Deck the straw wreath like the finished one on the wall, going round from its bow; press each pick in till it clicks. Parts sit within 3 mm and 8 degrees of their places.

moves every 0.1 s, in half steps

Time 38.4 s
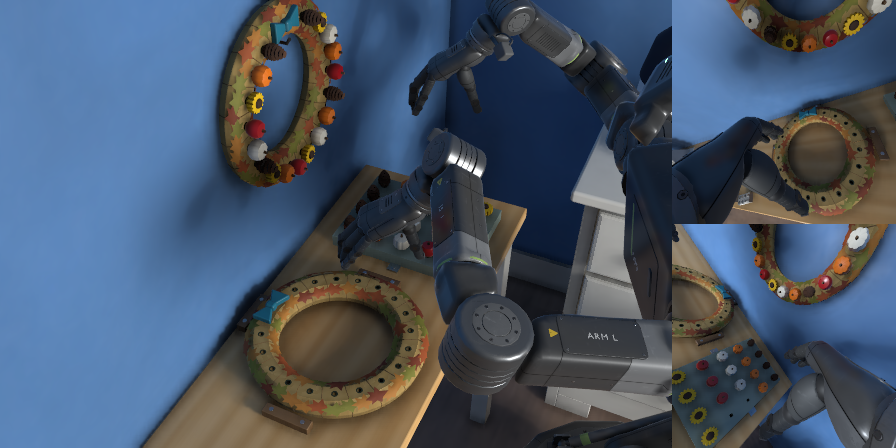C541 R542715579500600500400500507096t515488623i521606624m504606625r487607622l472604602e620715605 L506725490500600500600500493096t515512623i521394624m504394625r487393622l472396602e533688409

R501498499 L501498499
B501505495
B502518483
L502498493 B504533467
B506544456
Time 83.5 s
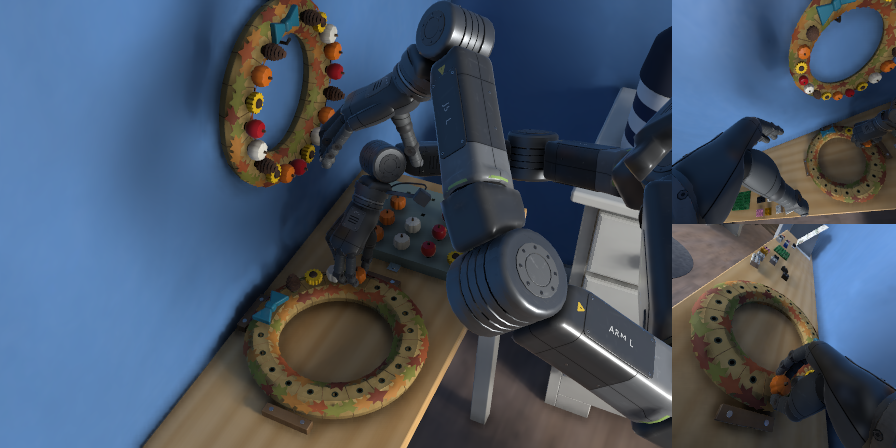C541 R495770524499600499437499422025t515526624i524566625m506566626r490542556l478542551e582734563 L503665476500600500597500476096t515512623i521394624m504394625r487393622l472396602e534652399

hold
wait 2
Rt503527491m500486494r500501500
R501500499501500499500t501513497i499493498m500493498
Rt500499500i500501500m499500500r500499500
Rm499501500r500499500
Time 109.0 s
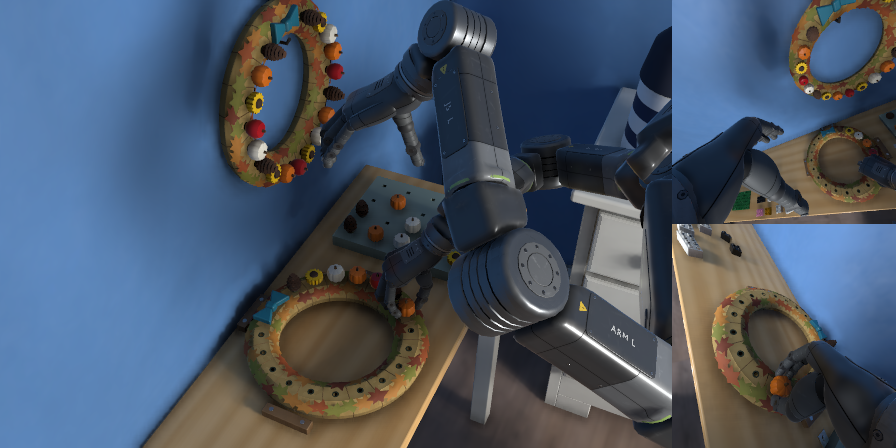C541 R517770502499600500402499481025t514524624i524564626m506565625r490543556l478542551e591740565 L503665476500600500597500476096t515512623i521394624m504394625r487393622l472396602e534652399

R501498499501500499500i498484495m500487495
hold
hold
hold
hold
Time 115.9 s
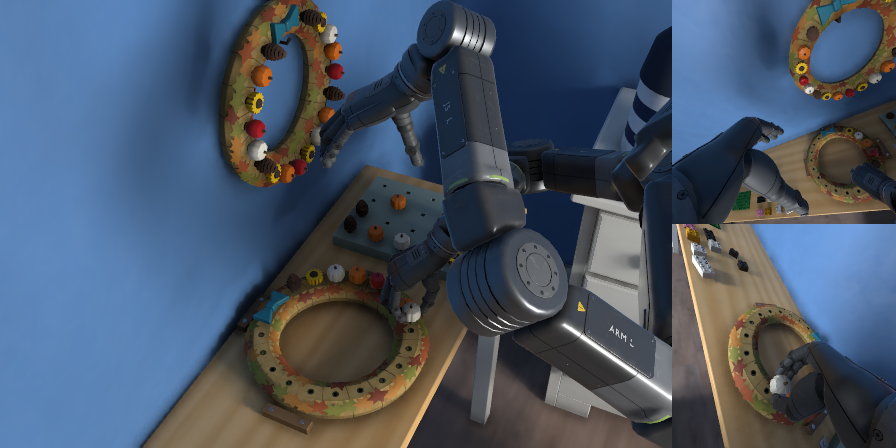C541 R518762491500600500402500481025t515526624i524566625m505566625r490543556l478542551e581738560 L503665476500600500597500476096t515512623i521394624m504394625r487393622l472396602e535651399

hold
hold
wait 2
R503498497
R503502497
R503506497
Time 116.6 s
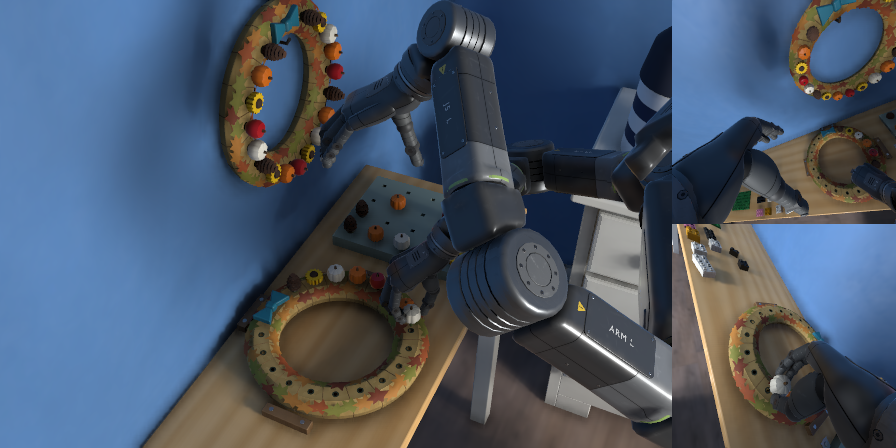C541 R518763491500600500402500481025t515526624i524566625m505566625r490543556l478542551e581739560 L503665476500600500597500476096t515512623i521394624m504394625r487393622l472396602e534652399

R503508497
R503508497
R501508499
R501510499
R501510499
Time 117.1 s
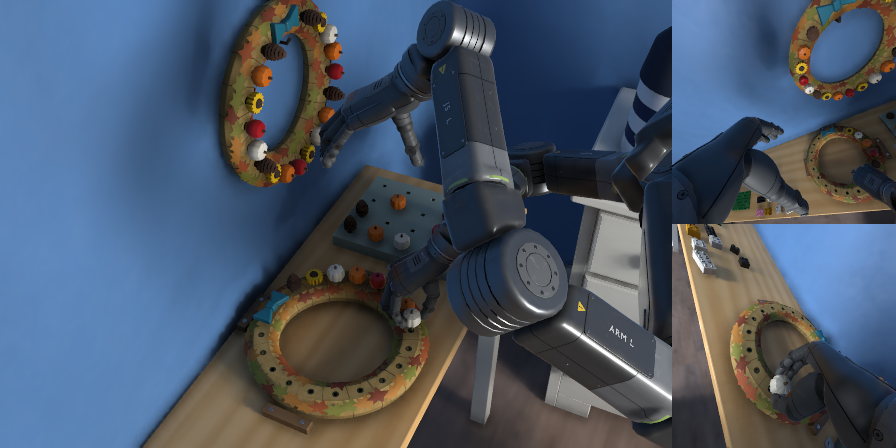C541 R519765491500600500402500481025t515526624i524566625m505566625r490543556l478542551e583740560 L503665476500600500597500476096t515512623i521394624m504394625r487393622l472396602e534652399

R500510497
R500510497
R503510497
R503508497i497486495m501486495
R501508499
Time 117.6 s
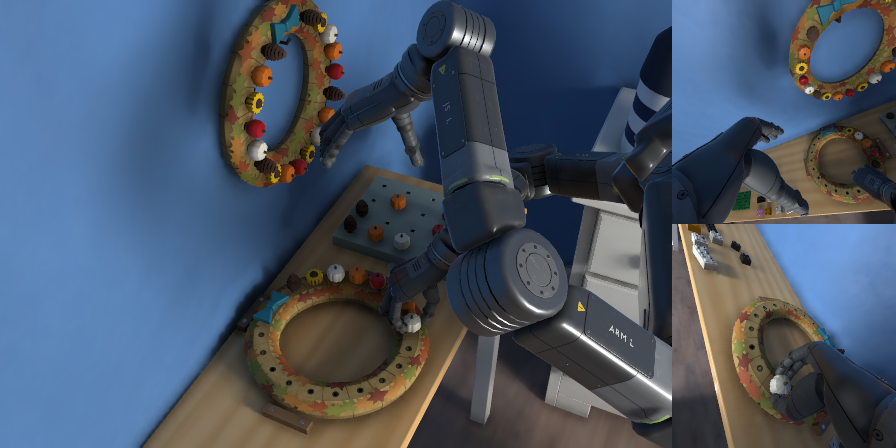C541 R519768491500600500402500481025t515526624i524566625m505566625r490543556l478542551e584742560 L503665476500600500597500476096t515512623i521394624m504394625r487393622l472396602e534652399

R501510499
R503510497
R503512497
R501516499
R503520497
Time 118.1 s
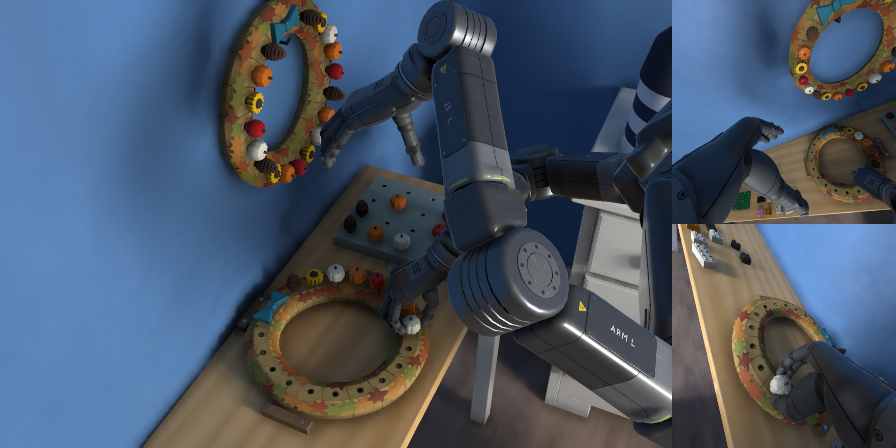C541 R518770491499600500402499481025t515526624i523566625m507566625r490543556l478542551e584742560 L503665476500600500597500476096t515512623i521394624m504394625r487393622l472396602e534652399

R501498499
Rm499486495
R501500499500500500500
Ri499487496
hold
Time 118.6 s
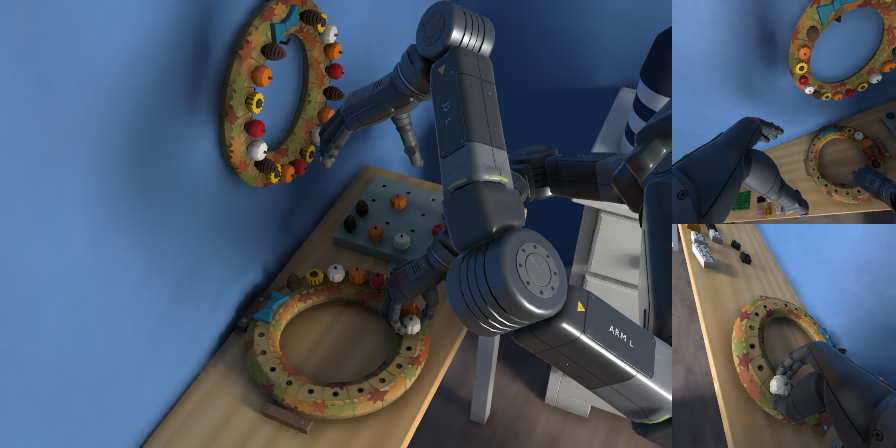C541 R518770491500600500402500481025t515526624i523566625m506566625r490543556l478542551e584742560 L503665476500600500597500476096t515512623i521394624m504394625r487393622l472396602e534652399

hold
R503500497t501514496i498494498m500493497
Rt499500500i499500500m500499500
Rt500499500i499501500m500501500
Rt500498500i500501500m500501500
Rt500498500i500502500m500502500
Rt500498500i500503500m500502500
Rt500498500m500502500
Rm500502500
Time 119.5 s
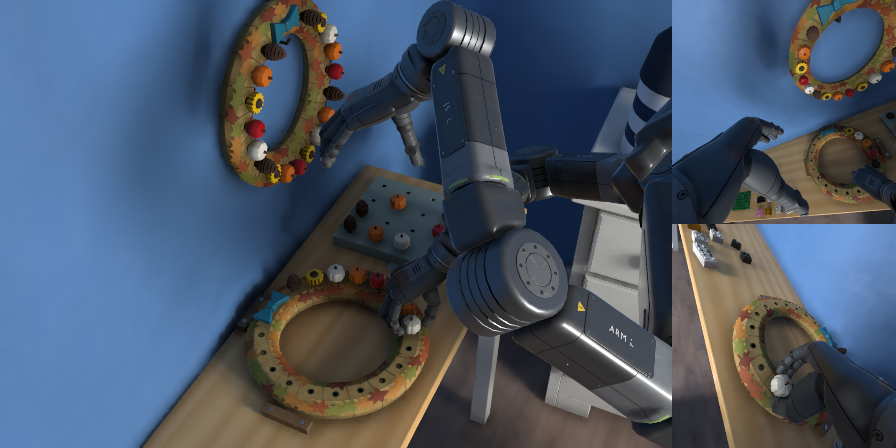C541 R519770491500600500402500481033t515522624i524570625m506570626r490543556l478542551e584742560 L503665476500600500597500476096t515512623i521394624m504394625r487393622l472396602e534652399

R501490499t500496500i500505500m500506500r500498502l500499502
R501480499r500499504l500499503
R503470500r500497505l501498506
R507466507r500499506l501499504
R517468525l500500503
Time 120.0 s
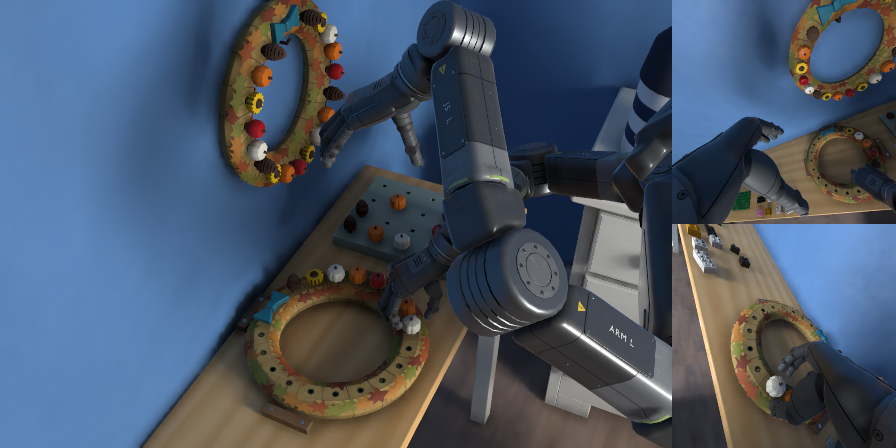C541 R519765492500600500402500481042t515518624i524575625m506576626r490540561l478540556e584740561 L503665476500600500597500476096t515512623i521394624m504394625r487393622l472396602e535652399

R531474550r500500504l500500502
R544482570
R551488584r500500502
R553492586l500500501
R555494588
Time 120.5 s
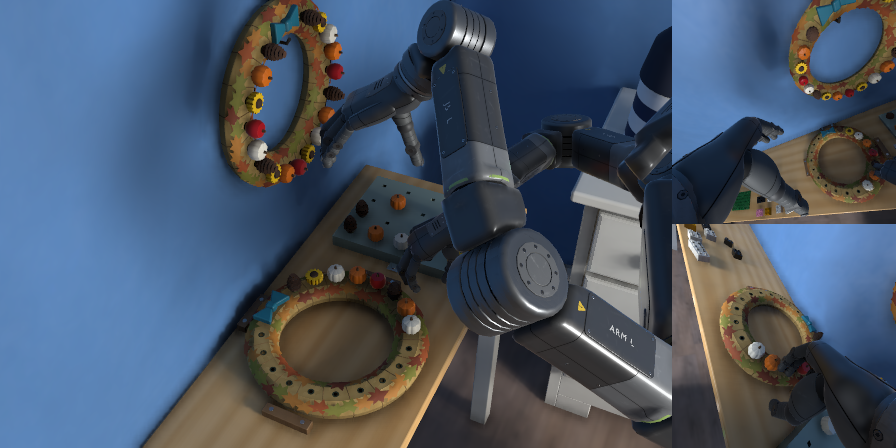C541 R528761508499600500402499481043t515518624i524575625m506576626r490540565l478540558e603732574 L503665476500600500597500476096t515512623i521394624m504394625r487393622l472396602e534652399

R553498586
R553500586r500500501
R548506581l501499501
R542514567
R530522546
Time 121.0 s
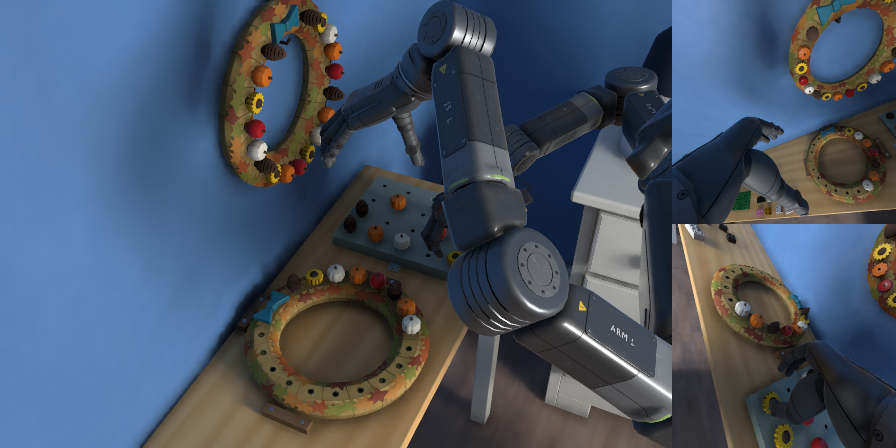C541 R542762533499600500402499481043t515518624i524575625m506576626r490540566l479539559e632713581 L503665476500600500597500476096t515512623i521394624m504394625r487393622l472396602e534652399

R516524524
R505518506
hold
hold
hold
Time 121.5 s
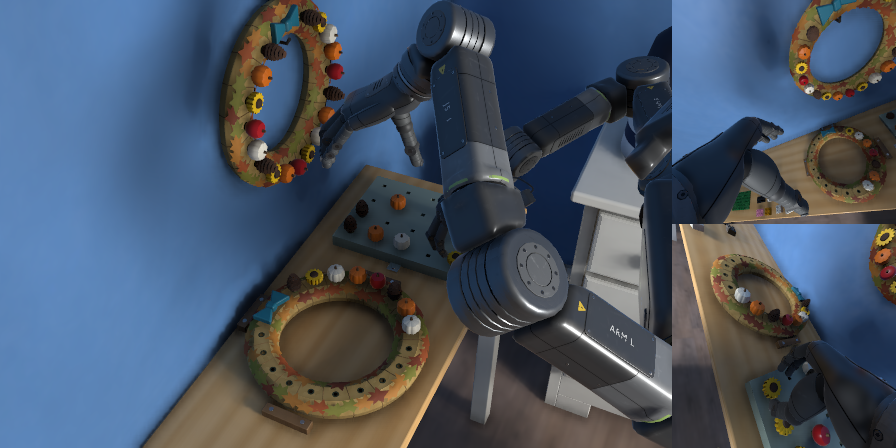C541 R544766536500600500402500481043t515518624i524575625m506576626r490540566l479539560e635710581 L503665476500600500597500476096t515512623i521394624m504394625r487393622l472396602e534652399

R500504497
R500510497
R500520497
R500526497t500502500i500498500m500496499
R500522497t500505500i500496500m500494499
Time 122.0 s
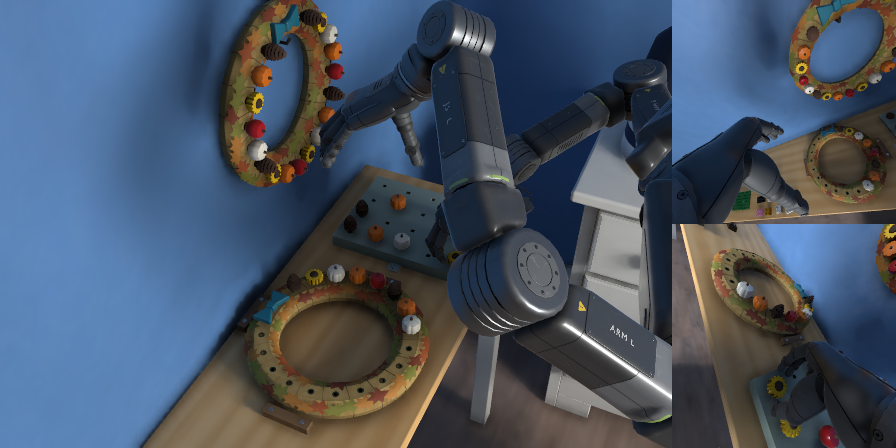C541 R544772536500600500402500481040t515519624i524574625m506574625r490540566l479539560e635712581 L503665476500600500597500476096t515512623i521394624m504394625r487393622l472396602e534652399

R501514499i500496500m500495500
Rt500504500i500496500m500496500
Rt500504500i500496500m500496500
Ri500496500m500495500
Rt500504500i500496500m500495500
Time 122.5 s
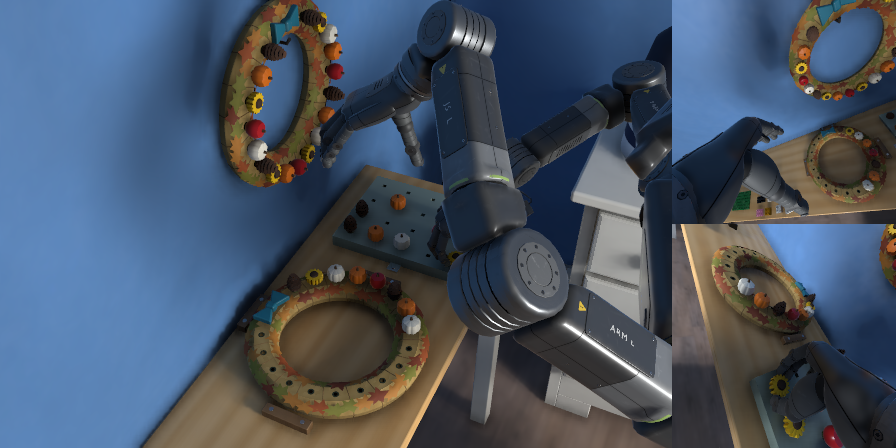C541 R544773536500600500402500481029t515524624i524568625m506568625r490540566l479539560e635713581 L503665476500600500597500476096t515512623i521394624m504394625r487393622l472396602e534652399

R501486499t500499500i500498500m500501500
R500472497501500499500t501510498i499496499m500496498r500500499l500500499
R498454491t502521494i499492498m499491496r500500497l500500497
R494442481500502500500t503525492i498490497m499489496
R482442459500504500500t502519495i499492498m500491497r500500497l501500497e462522502
